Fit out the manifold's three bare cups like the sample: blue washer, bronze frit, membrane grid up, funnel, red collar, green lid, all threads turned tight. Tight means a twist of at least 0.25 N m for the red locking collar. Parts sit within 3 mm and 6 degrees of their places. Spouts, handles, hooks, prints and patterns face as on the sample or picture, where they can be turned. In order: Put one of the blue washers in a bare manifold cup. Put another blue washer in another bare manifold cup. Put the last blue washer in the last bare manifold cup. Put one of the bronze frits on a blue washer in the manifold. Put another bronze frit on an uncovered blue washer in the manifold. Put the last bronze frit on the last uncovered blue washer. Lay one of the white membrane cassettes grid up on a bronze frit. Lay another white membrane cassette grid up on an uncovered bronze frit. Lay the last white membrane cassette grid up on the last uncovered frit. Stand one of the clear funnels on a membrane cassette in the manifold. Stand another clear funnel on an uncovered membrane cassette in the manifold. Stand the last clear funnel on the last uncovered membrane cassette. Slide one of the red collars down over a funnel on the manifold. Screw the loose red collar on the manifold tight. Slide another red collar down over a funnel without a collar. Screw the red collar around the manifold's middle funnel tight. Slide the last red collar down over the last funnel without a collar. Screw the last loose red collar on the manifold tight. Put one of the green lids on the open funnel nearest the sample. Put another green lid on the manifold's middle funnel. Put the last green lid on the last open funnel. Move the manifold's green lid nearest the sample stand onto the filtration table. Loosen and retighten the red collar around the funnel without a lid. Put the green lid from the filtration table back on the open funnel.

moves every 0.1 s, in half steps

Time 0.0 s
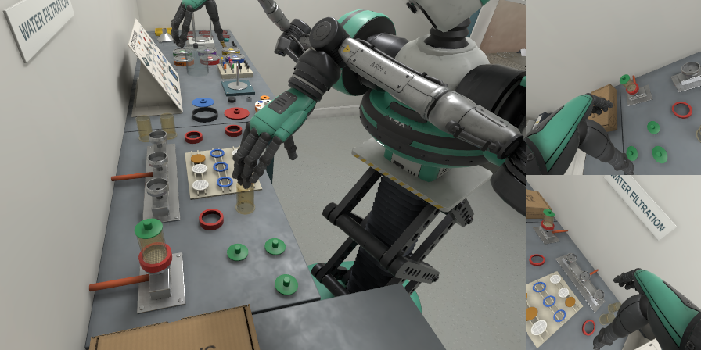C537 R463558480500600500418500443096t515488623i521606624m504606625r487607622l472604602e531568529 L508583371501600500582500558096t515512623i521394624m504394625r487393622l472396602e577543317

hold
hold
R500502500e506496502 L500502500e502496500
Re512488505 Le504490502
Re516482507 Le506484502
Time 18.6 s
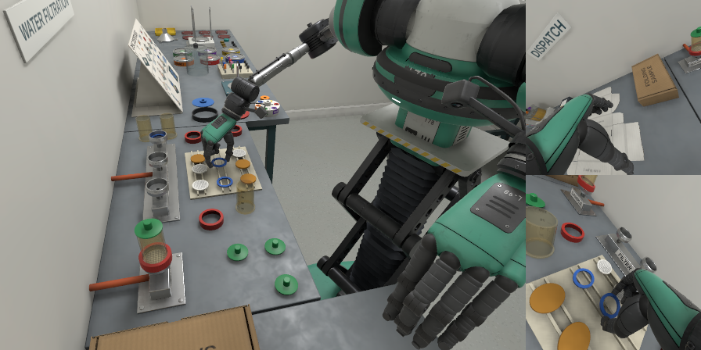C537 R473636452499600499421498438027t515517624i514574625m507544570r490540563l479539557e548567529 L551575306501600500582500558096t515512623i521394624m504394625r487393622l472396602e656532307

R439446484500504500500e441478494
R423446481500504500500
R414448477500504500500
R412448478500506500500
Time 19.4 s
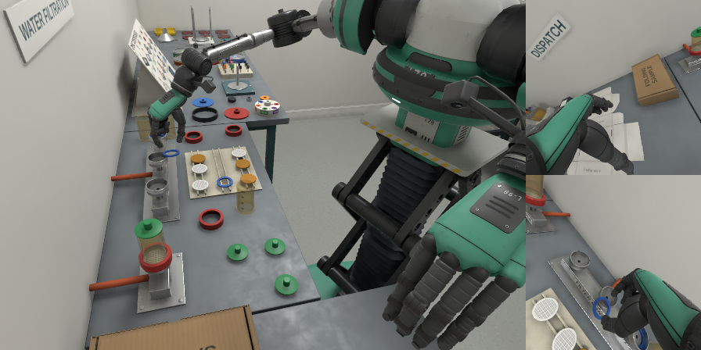C537 R441615443499600499418499443023t515520624i515571625m507544570r490540563l479539557e521558519 L551576306501600500582500558096t515512623i521394624m504394625r487393622l472396602e656532307

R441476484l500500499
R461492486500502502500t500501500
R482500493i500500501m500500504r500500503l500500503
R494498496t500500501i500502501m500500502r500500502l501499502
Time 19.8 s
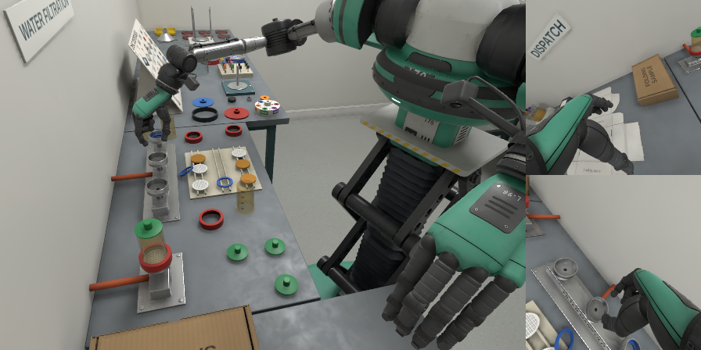C537 R433614441499600499417499444022t515521624i515571625m507544572r490540564l479539558e516563513 L551576306501600500582500558096t515512623i521394624m504394625r487393622l472396602e656532307

Rm500500502r500500502l500500502
R500498500m500500502r500500501l500500501
hold
Rr500500501
R502500500500502500500t500498500i500502500
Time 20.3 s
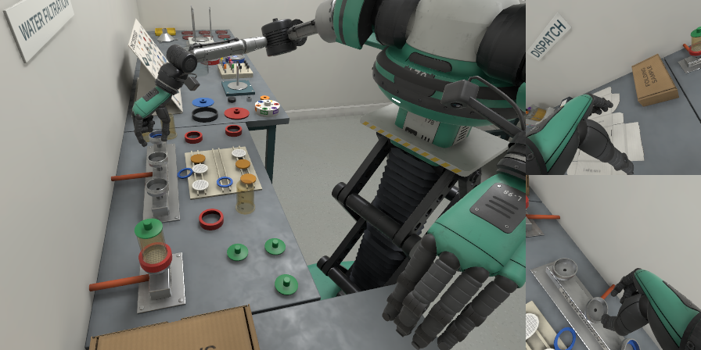C537 R433614441498600499417498444023t515520625i515573626m507544575r490540566l478539560e516564513 L551576306501600500582500558096t515512623i521394624m504394625r487393622l472396602e656532307

R506502502500514500500t500493500i500508500
R512506503500528500500
R520510507500546500500
R527514508500558498500
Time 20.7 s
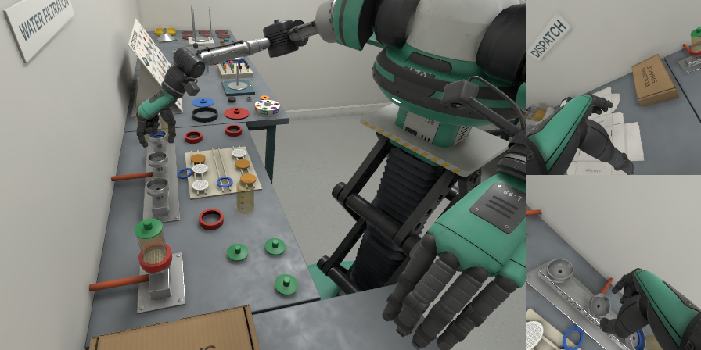C537 R436615442498600499406498465033t515514625i515580626m507544575r490540566l478539560e518564513 L551576306501600500582500558096t515512623i521394624m504394625r487393622l472396602e656532307

R531512510500568500500
R531514508500572500500
R531516508500574500500
R531518508500574498500
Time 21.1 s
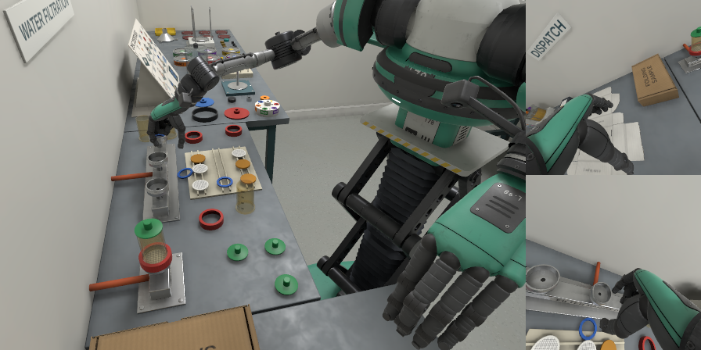C537 R443618444498600499401499514033t515514625i515580626m507544575r490540566l478539560e520572510 L551576306501600500582500558096t515512623i521394624m504394625r487393622l472396602e656532307

R529522508500574498500
R524526506500574498500
R520530505500574498500
R518532503500572498500
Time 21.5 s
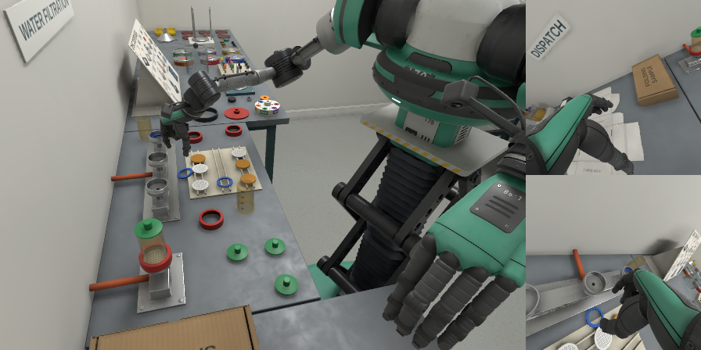C537 R447624446499600499421500561033t515514625i515580626m507544575r490540566l478539560e521582500 L551576306501600500582500558096t515512623i521394624m504394625r487393622l472396602e656532307

R514534501502572498500
R510534501502572498500
R508534499502568498500e489522429
R504532498500562498500e484506443
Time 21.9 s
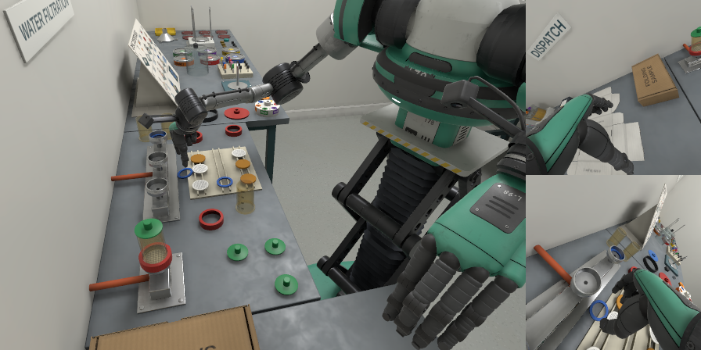C537 R449631446500600500459500591033t515514625i515580626m507544575r490540566l478539560e520589485 L551576306501600500582500558096t515512623i521394624m504394625r487393622l472396602e656532307

R502524498500548500500e465478478
R500516500500532500500e454456507
R500506506502516500500e467464514
R500500504
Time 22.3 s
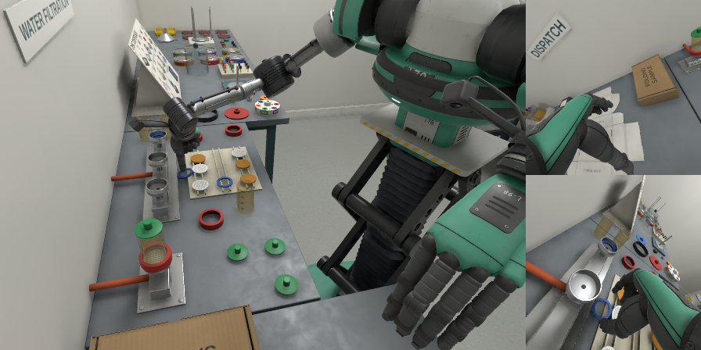C537 R449633446500600501479499598033t515514625i515580626m507544575r490540566l478539560e513583483 L551575306501600500582500558096t515512623i521394624m504394625r487393622l472396602e656532307

hold
hold
hold
Rt500496500i500504500
Rt500488501i500513501
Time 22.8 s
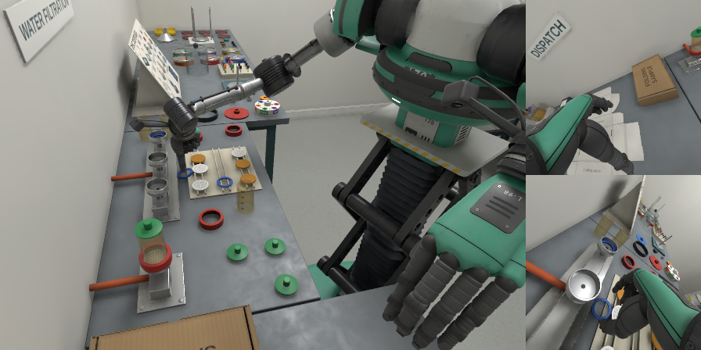C537 R450633446500600500478500598037t515512625i515583626m507544575r490540566l478539560e513583483 L551576306501600500582500558096t515512623i521394624m504394625r487393622l472396602e656532307

Rt500480500i500519500
Rt500480498i500517498
Rt500486497i500511497
hold
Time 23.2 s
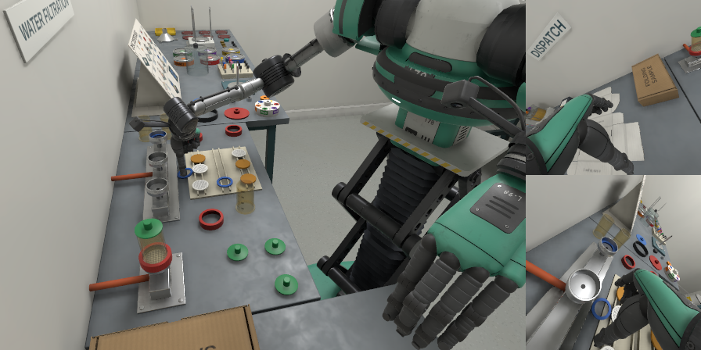C537 R450633446500600500478500598068t515489623i515601625m507544575r490540566l478539560e513583483 L551576306501600500582500558096t515512623i521394624m504394625r487393622l472396602e656532307

hold
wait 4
Rt500510501i500497500
Rt500516501i500491500
Rt500515499i500491500
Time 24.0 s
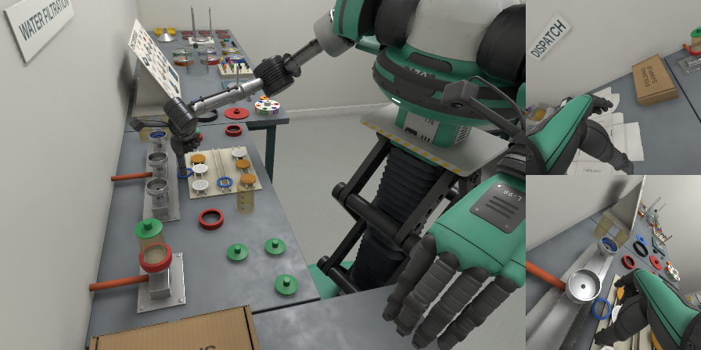C537 R450633446500600500478500598058t515497624i515596626m507544575r490540566l478539560e513583483 L551576306501600500582500558096t515512623i521394624m504394625r487393622l472396602e656532307

Rt500512492i500494498
Rt500509490i500492490
Rt500503495i500490485
Rt500504492i500496492
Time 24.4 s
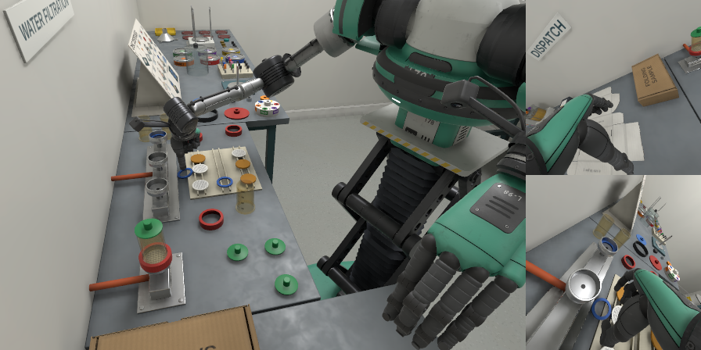C537 R450633446500600500478500598038t515510615i515582617m507544575r490540566l478539560e513583483 L551576306501600500582500558096t515512623i521394624m504394625r487393622l472396602e656532307

Rt500503495i500499495
Rt500506496i501498501m500500499r500500499l500500499
Rt500501498i500499498r499500500l501500500
Rt500501500i500498500
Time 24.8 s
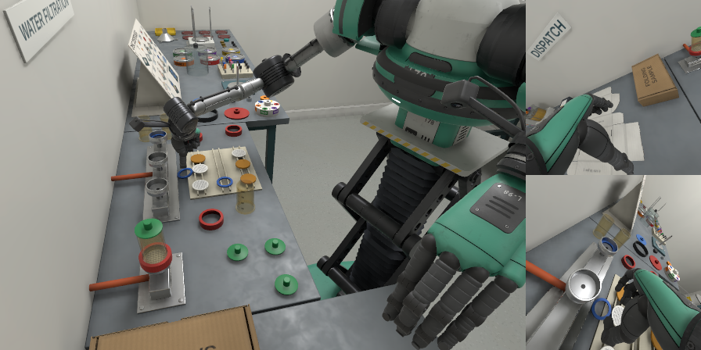C537 R450633446500600500478500598032t515515610i515580613m507544574r490540566l479539559e513583483 L551576306501600500582500558096t515512623i521394624m504394625r487393622l472396602e656532307

Rt500503500i500496499m500500498r500500498l500500499
Rt500506499i501493499m500500497r500500497l500500497
Ri501495499m500500497l501500497
Rt500496499i500504498m500500502r500500502l500500501
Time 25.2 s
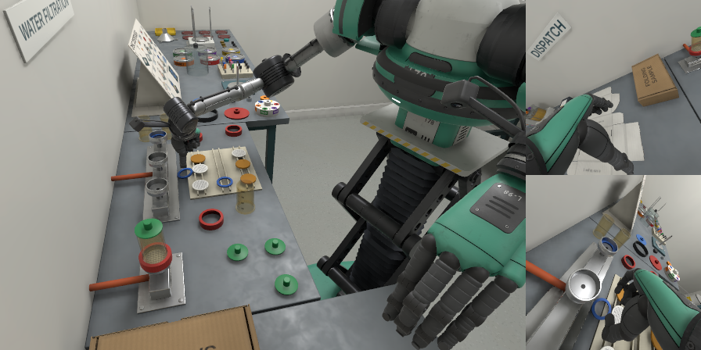C537 R450633446500600500478500598024t515520609i516574612m507544571r490540563l479539557e513583483 L551576306501600500582500558096t515512623i521394624m504394625r487393622l472396602e656532307

Rr500500502l500500502
Rr500500502
Rr500500501
R500504500500502496500
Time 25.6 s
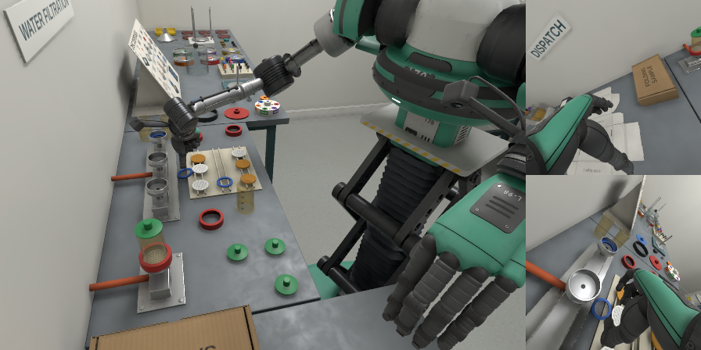C537 R450633446500600500478500598033t515514609i515580610m507544574r490540566l478539559e513583483 L551576306501600500582500558096t515512623i521394624m504394625r487393622l472396602e656532307

R498514500501502488500
R494522500503500482500
R494526500505500480500
R494526500505500480500
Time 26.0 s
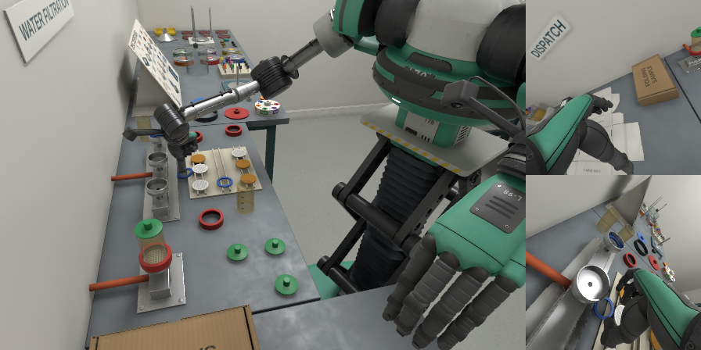C537 R449638446513599503479500598033t515514609i515580610m507544574r490540566l478539559e511582478 L551576306501600500582500558096t515512623i521394624m504394625r487393622l472396602e656532307

R494526500505500480500
R496526502505500482500
R502526502
R506526502
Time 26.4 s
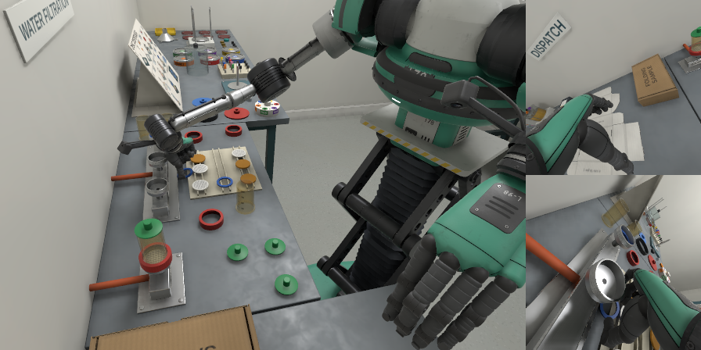C537 R449644446523597506479499598033t515514609i515580610m507544574r490540566l478539559e509581472 L551576306501600500582500558096t515512623i521394624m504394625r487393622l472396602e656532307

R506524502500500500500
R504518502
hold
hold
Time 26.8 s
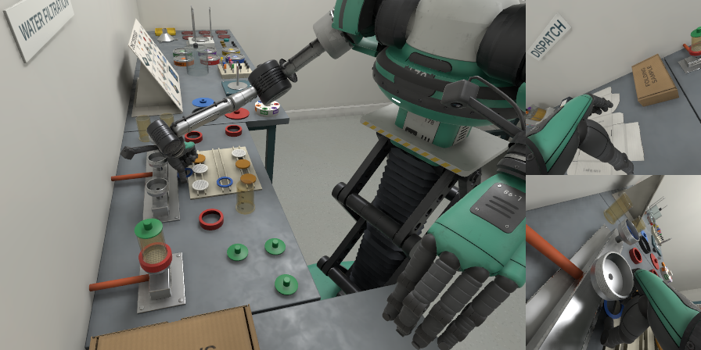C537 R450647447523597506479499598033t515514609i515580610m507544574r490540566l478539559e510582471 L551576306501600500582500558096t515512623i521394624m504394625r487393622l472396602e656532307

hold
R500500500t501504497i501495497
Rt501505497
Ri501496498
hold
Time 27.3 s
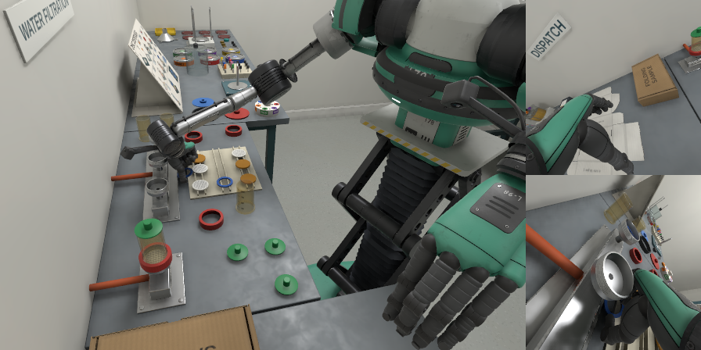C537 R450647447523597506479499598027t516518606i516576607m507544574r490540566l478539559e510582471 L551576306501600500582500558096t515512623i521394624m504394625r487393622l472396602e656532307

Rt500503500i500497500m500500499r500500499
Rt500501500i499500500m499500500r500500501
Rt500502500i500498500r500501500
Rt501505499i501495498m500500497r500501498l501501498
Rt500506499i501493498r500500497
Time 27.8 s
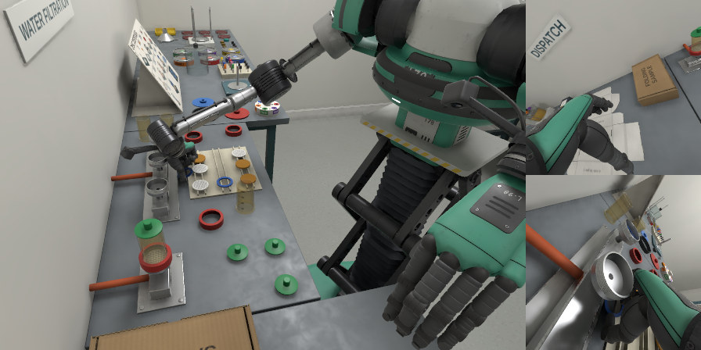C537 R450647446523597505479499598025t516519606i516575607m506544573r490541565l479539559e510582471 L551576306501600500582500558096t515512623i521394624m504394625r487393622l472396602e656532307

Rm500500497r500500497l501500497
Ri501493498m500500497r500500497l500500498
Rm500500497r500500497l500500498
Rm500500497r500500497l500500498
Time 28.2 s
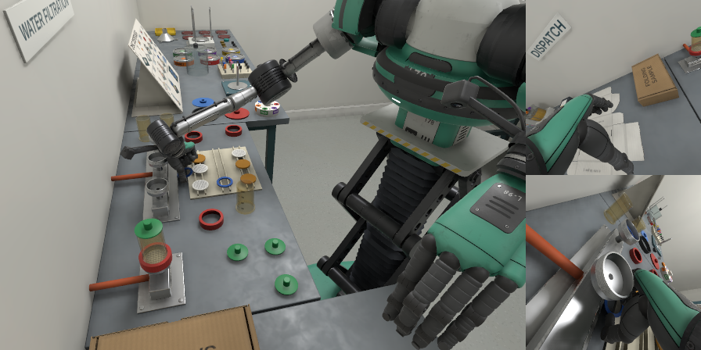C537 R450647446523597505479499598025t516519607i516574607m506544569r490540561l479540555e510582471 L551576306501600500582500558096t515512623i521394624m504394625r487393622l472396602e656532307

Rm500500497r500500497l500501498
Rm500500497l500501498
Rm500500497r500501497l500501498
Rm500500497l500501498
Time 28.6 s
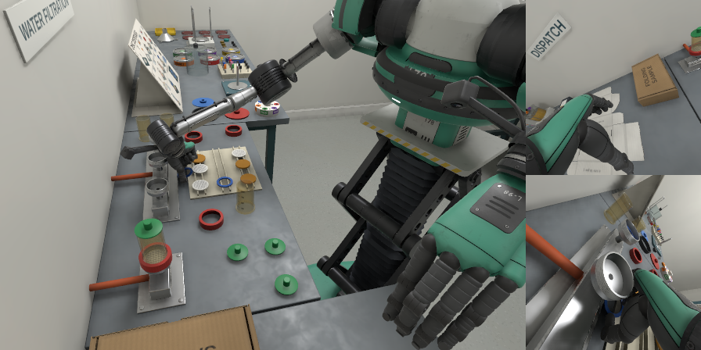C537 R450647446523597505479499598025t516519607i516574607m506544565r490541558l478541553e510582471 L551576306501600500582500558096t515512623i521394624m504394625r487393622l472396602e656532307

Ri501494499m500501498
R500498500t500505499i501495499r500501499l500501499
hold
R500498500t500504499r499501499
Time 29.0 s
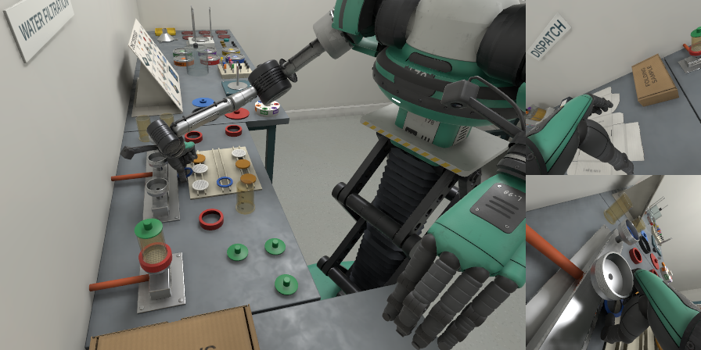C537 R450646446523597505479499598025t516519607i517574608m506545563r490542556l478542551e510582471 L551576306501600500582500558096t515512623i521394624m504394625r487393622l472396602e656532307

R500496500r499501499
Rr500501500
R500496500i500496499
R500496500m500500501
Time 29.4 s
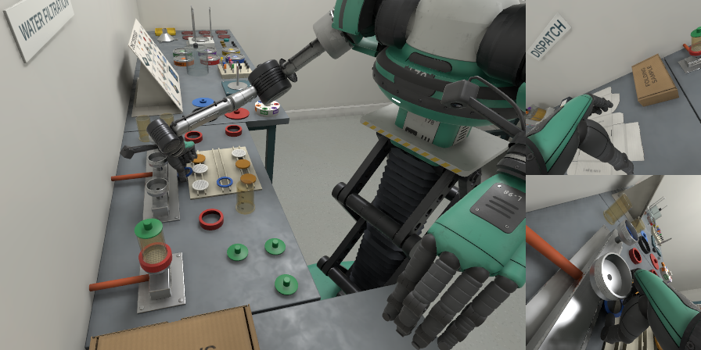C537 R450646446523597505479499598026t516519607i517574608m506545563r490543556l478542551e510582471 L551576306501600500582500558096t515512623i521394624m504394625r487393622l472396602e656532307

R500496500
R500494500
R500492502
R500490502
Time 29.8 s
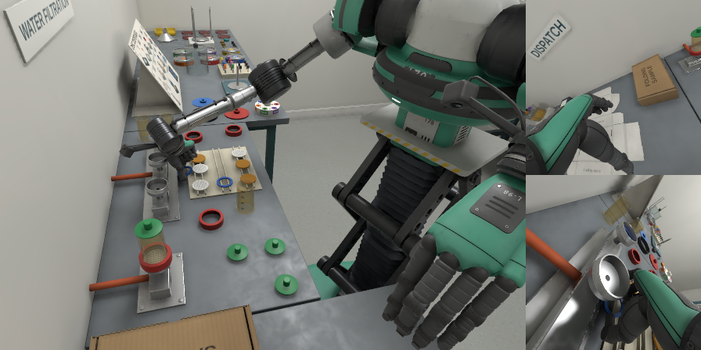C537 R450645446523597505479499598025t516519607i516574608m506545564r490543556l478542551e510582471 L551576306501600500582500558096t515512623i521394624m504394625r487393622l472396602e656532307

R502488502
R502482500r500500501l501499501
R500474498e489484513
R498470496e475464524
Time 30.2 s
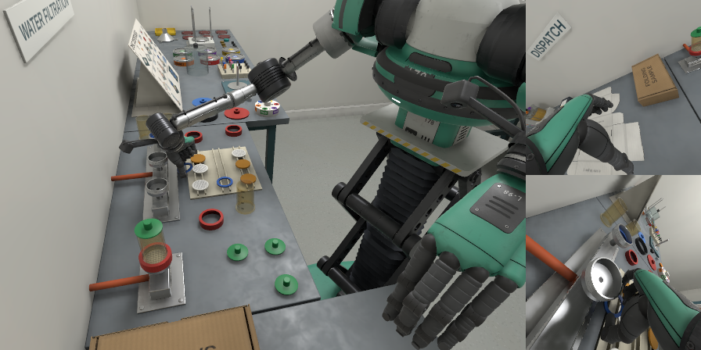C537 R450641446523597505479499598025t516519607i516574608m506545564r490543557l478541552e509581473 L551576306501600500582500558096t515512623i521394624m504394625r487393622l472396602e656532307

R500474500e472456526
R500486504e483472517
hold
hold
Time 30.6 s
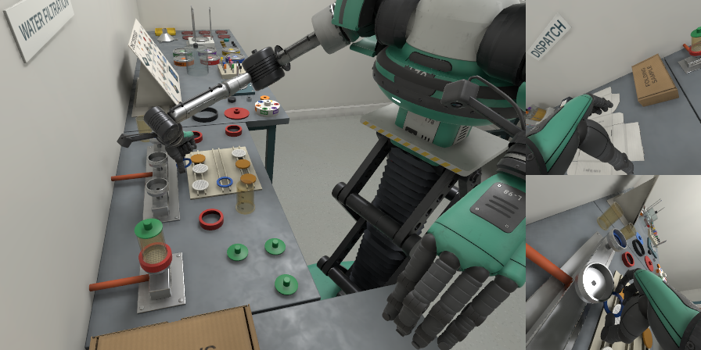C537 R450638447523597505479499598025t516519607i516574608m506545564r490543557l479541552e505575477 L551576306501600500582500558096t515512623i521394624m504394625r487393622l472396602e656532307

hold
R500494500
R502488500
R502478502498492500500
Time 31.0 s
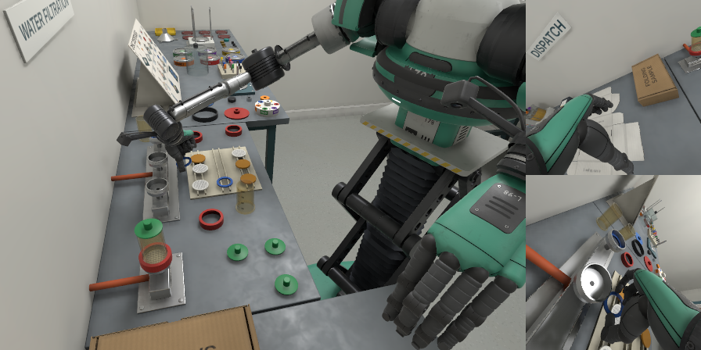C537 R450636446523597505479500598025t516519607i516574608m506545564r490543557l479541552e505575477 L551576306501600500582500558096t515512623i521394624m504394625r487393622l472396602e656532307

R500470502494480502500
R498460500490462505500
R496456498486448507500e502470570
R490458495487440509500
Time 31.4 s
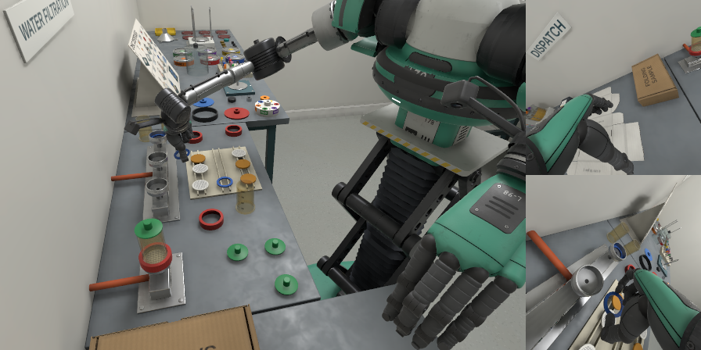C537 R449629446517598504452505587025t516519607i516574608m506545564r490543557l479541552e505572487 L551576306501600500582500558096t515512623i521394624m504394625r487393622l472396602e656532307

R480460493487438509500
R471466490489438509500
R467470488491438509500
R463476484491438511500
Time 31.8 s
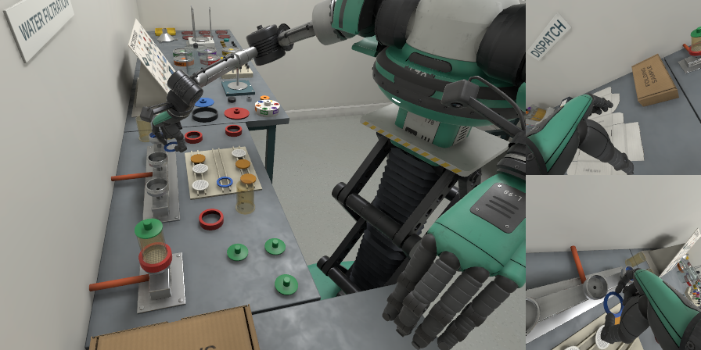C537 R443622444510599503419506558025t516519607i516574608m506545564r490543557l479541552e506565498 L551576306501600500582500558096t515512623i521394624m504394625r487393622l472396602e656532307

R461478486491438511500
R463484486493440510500
R465486488495446510500
R473494490497458508500
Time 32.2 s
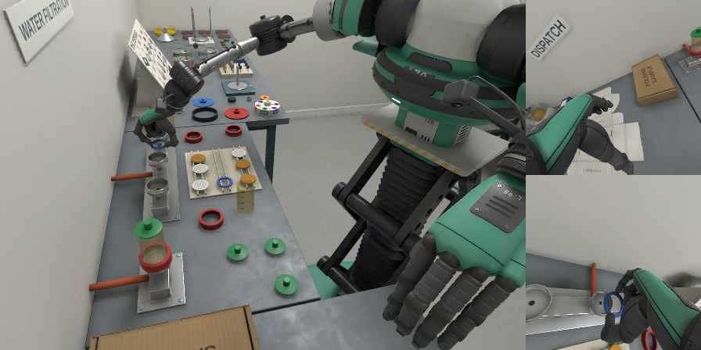C537 R435619441502600501402502521025t516519607i516574608m506545564r490543557l479541552e508560505 L551575306501600500582500558096t515512623i521394624m504394625r487393622l472396602e656532307

R482502495496472506500
R492506499498486502500
hold
hold
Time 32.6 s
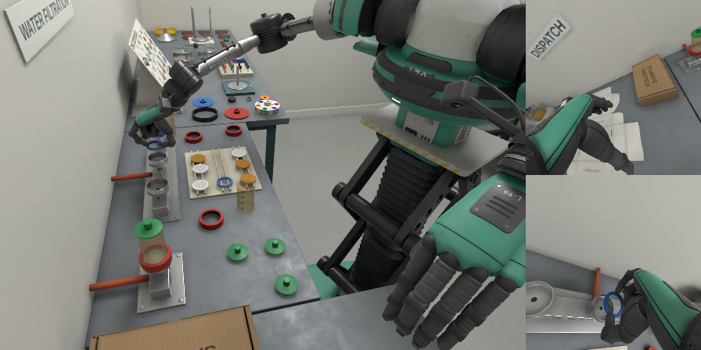C537 R434620440501600500401501511025t516519607i516574608m506545564r490543557l479541552e509559506 L551576306501600500582500558096t515512623i521394624m504394625r487393622l472396602e656532307

R500502500498488502500
R500506500500476502500
R500508500500470502500
R502510500500468500500
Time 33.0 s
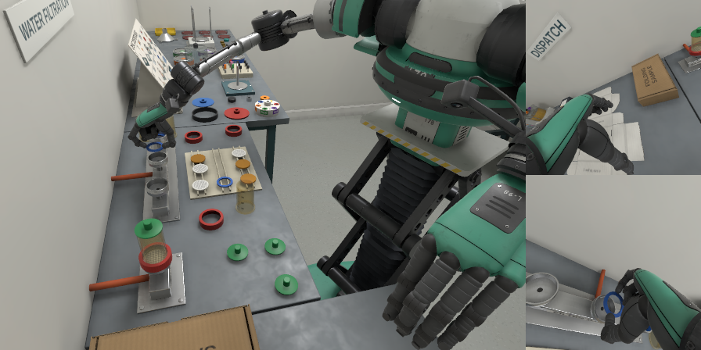C537 R434621440500600500400500495025t516519607i516574608m506545564r490543557l479541552e510557508 L551576306501600500582500558096t515512623i521394624m504394625r487393622l472396602e656532307

R500508502500468500500
R500508500498470500500
R500514500498470500500
R500522500500472500500
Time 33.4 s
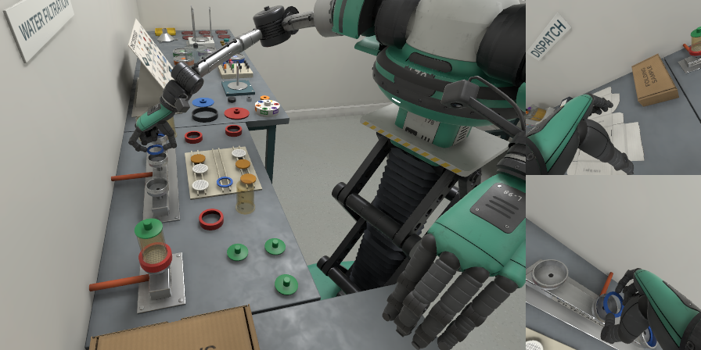C537 R434623440500600500404500473025t516519607i516574608m506545564r490543557l479541552e511555511 L551576306501600500582500558096t515512623i521394624m504394625r487393622l472396602e656532307

R500520502500480500500
R500516500
R500510500
R502506500
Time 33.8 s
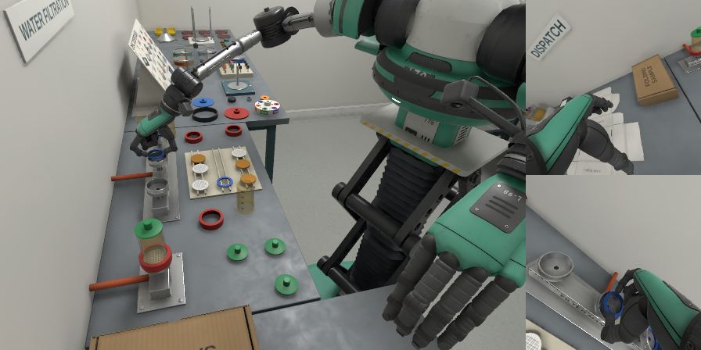C537 R433627440500600500405500468025t516519607i516574608m506545564r490543557l479541552e511556511 L551576306501600500582500558096t515512623i521394624m504394625r487393622l472396602e656532307

R500502500
hold
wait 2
Rt500502499i501498499
Rt501500500i500499500
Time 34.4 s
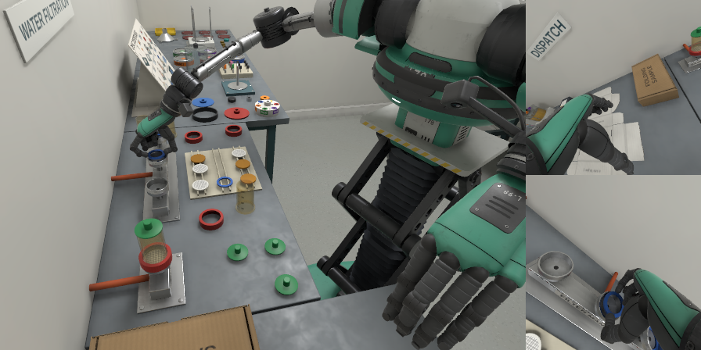C537 R433627440500600500405500468026t516519607i517574608m506545564r490543557l479541552e511556511 L551576306501600500582500558096t515512623i521394624m504394625r487393622l472396602e656532307

Rt500499500i500501500
Rt499498500i499502500
Rt499496501i499504500m500500501r500500501l500500501
Rt499496502i499505502m500499505r500499502l500499504
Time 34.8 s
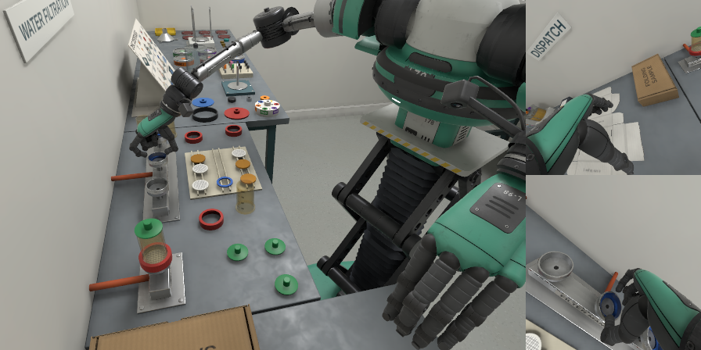C537 R433627440500600500405500468030t516516607i516577608m506545564r490543558l478541553e511556511 L551576306501600500582500558096t515512623i521394624m504394625r487393622l472396602e656532307

Rm500500506r500497504
Rm500500506r500498504l500500503
Rm500500505l500500502
Rm500499504r500500502
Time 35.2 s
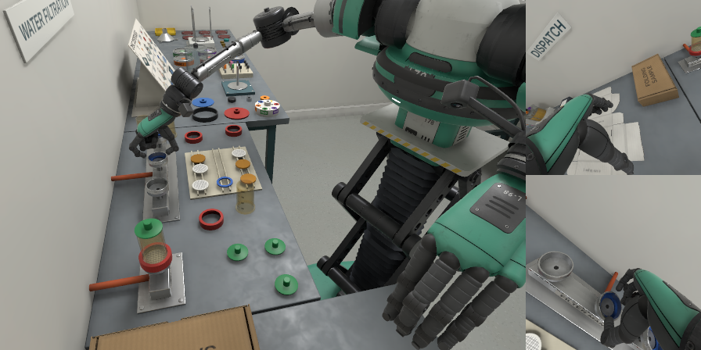C537 R433627440500600500405500468033t515514609i515580610m506544572r490540562l478540557e511556511 L551576306501600500582500558096t515512623i521394624m504394625r487393622l472396602e656532307

Rr500500502l500500502
Rr500500502
Rr500500502l500500501
R504494500t500498503i500502503r500500502l501499502
R508486499
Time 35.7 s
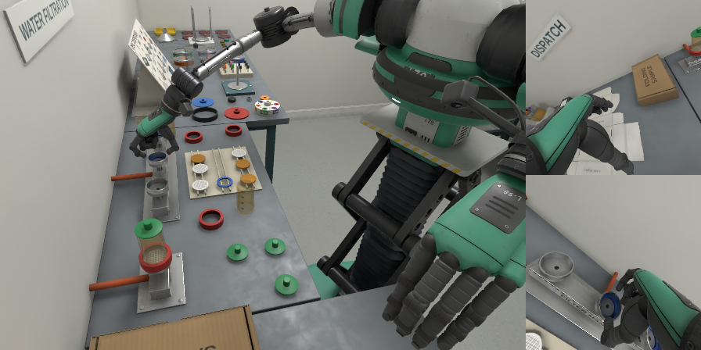C537 R434626440500600500405499468034t515513610i515581612m506543574r490540565l479540559e511556511 L551576306501600500582500558096t515512623i521394624m504394625r487393622l472396602e656532307

R526482496500496500500t500498502l501499501
R554486493500494500500
R583494489500490502500
R603502487500488502500
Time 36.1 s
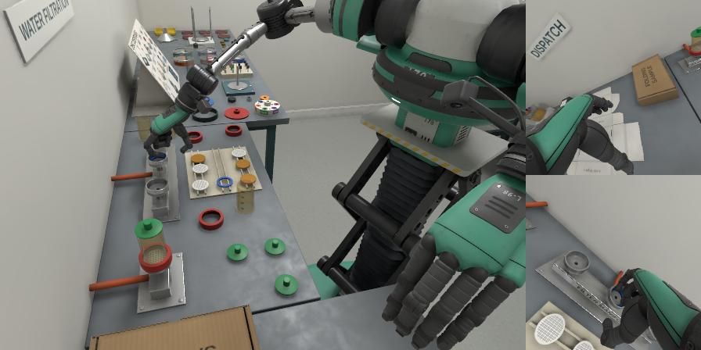C537 R446624439498600500407498463036t515512611i515582613m506543574r490540566l479539560e513550516 L551576306501600500582500558096t515512623i521394624m504394625r487393622l472396602e656532307

R613508485500486500500
R615512485500486498500
R611514485500486498500
R605514485500488500500
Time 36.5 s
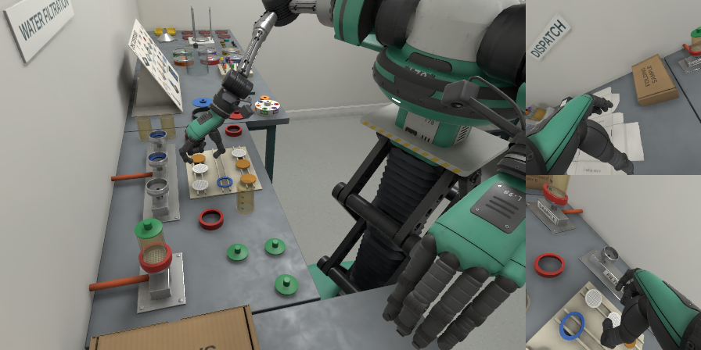C537 R469626436498600499411498454036t515512611i515582613m506543574r490540566l479539560e517542521 L551576306501600500582500558096t515512623i521394624m504394625r487393622l472396602e656532307

R587518488500490500500
R560520492500492500500
R532520496
R512510497
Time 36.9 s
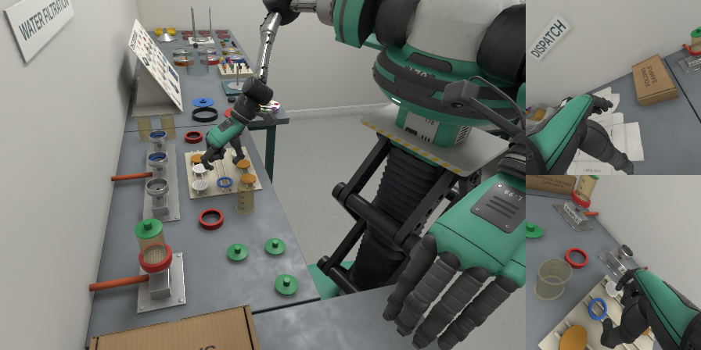C537 R480630435498600499413498450036t515512611i515582613m506543574r490540566l479539560e517541521 L551576306501600500582500558096t515512623i521394624m504394625r487393622l472396602e656532307

hold
hold
R500500500
R500500500500498500500t500499501i500501501
Rt501495506i499506507
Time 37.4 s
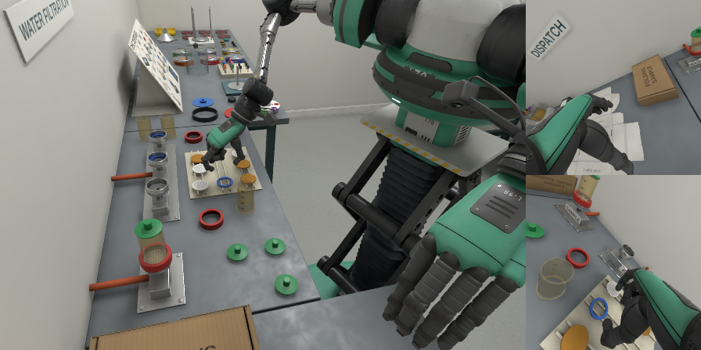C537 R480630434498600499414498450037t515511612i515583614m506543574r490540566l479539560e517541521 L551576306501600500582500558096t515512623i521394624m504394625r487393622l472396602e656532307

Rt503488511i499515511
Rt499481510i500519509
Rt497482505i501515503
Rt501489501
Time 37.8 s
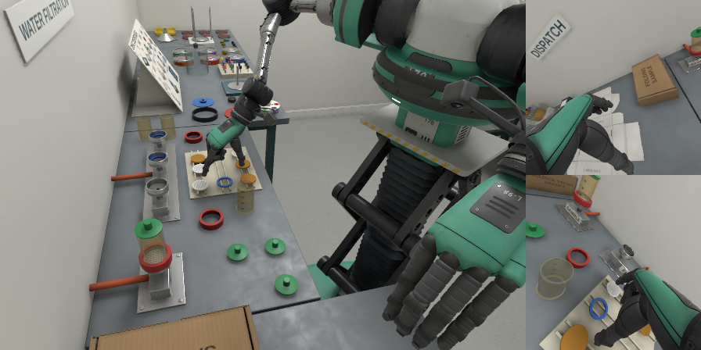C537 R480630434498600499414498449069t514490623i515604624m506543574r490540566l479539560e517541521 L551576306501600500582500558096t515512623i521394624m504394625r487393622l472396602e656532307

Rt500496500
Rt500499500
hold
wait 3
Rt500507502i500488502
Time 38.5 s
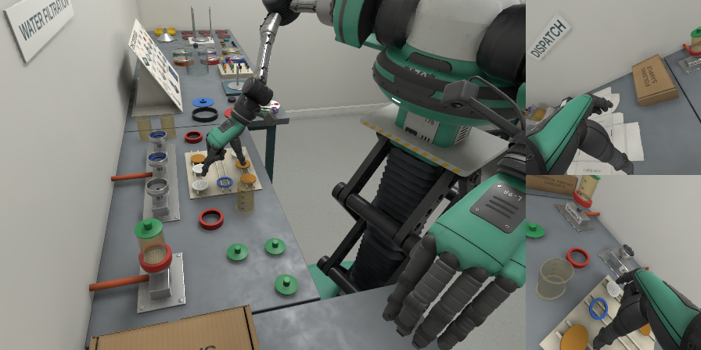C537 R480630434498600499414498449071t515488623i515605624m506543574r490540566l479539560e517541521 L551576306501600500582500558096t515512623i521394624m504394625r487393622l472396602e656532307

Rt500513502i500483502
Rt500513501i500484501
Rt500510500i500488500
Ri500496500
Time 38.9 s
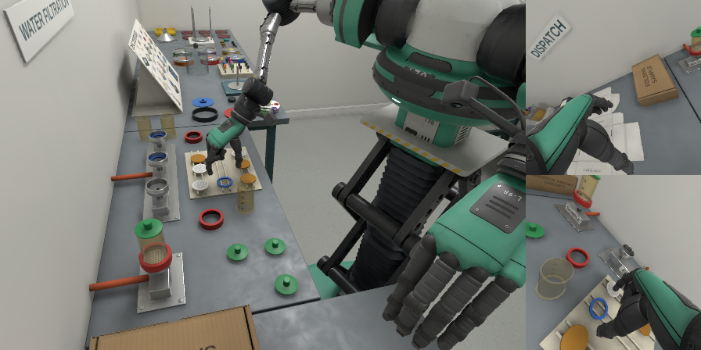C537 R480630434498600499414498449046t515503625i515585625m506543574r490540566l479539560e517541521 L551576306501600500582500558096t515512623i521394624m504394625r487393622l472396602e656532307

Rt500504499i500496500
Rt500508499
Rt500505500i500492500l500500499
Rt500499500i500499500l500500499
